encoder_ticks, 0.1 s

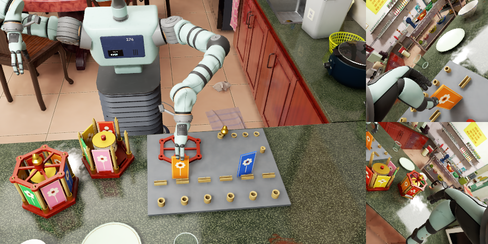R joints 146 117 -93 129 -113 105 -170, 387 -339 354, 0 0 -100, 100 0 0, 81, tips 13 -10 103, 18 89 104, 3 90 105. L joints 104 59 -90 77 95 -60 61, 691 212 156, 0 -1 -100, -100 7 0, 26, tips 13 -20 104, 18 -59 105, 4 -59 105. Torso joints 174. Base. Camera 1476 159 1036, -73 6 -68, 8 100 0
3708,3381,987,3521,764,3238,108,81,13,-10,103,18,89,104,3,90,105,3228,2717,1020,2928,3128,1364,2747,26,13,-20,104,18,-59,105,4,-59,105,174,0,0,2048

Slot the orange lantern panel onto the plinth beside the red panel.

3707,3381,987,3521,763,3239,108,81,13,-10,103,18,89,104,3,90,105,3226,2719,1020,2927,3128,1364,2745,26,13,-20,104,18,-58,105,3,-59,105,175,0,0,2048
